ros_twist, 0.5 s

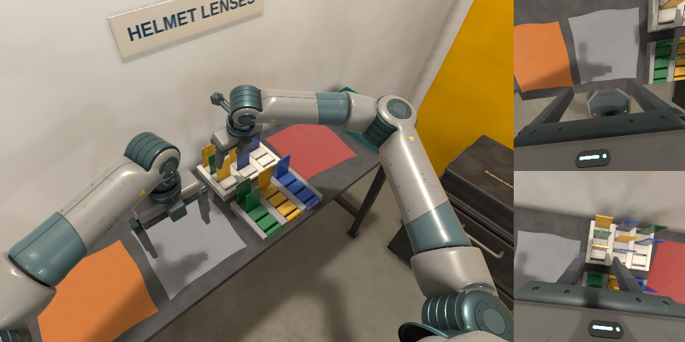R 722 -203 159, 33 0 -94, 0 -100 0, 65. L 577 41 188, 0 0 -100, 0 -100 0, 128. Base. Camera 195 137 829, 50 -42 -76, -64 -77 1

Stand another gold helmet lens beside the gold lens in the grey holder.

right_twist: {linear: {x: 0.051, y: 0.000, z: -0.089}, angular: {x: 0.00, y: 0.00, z: 0.00}}
right_gripper: {position: 0.065}
left_twist: {linear: {x: 0.000, y: 0.001, z: 0.000}, angular: {x: 0.00, y: 0.00, z: 0.00}}
left_gripper: {position: 0.128}
cmd_vel: {linear: {x: 0.000, y: 0.000}, angular: {z: 0.000}}
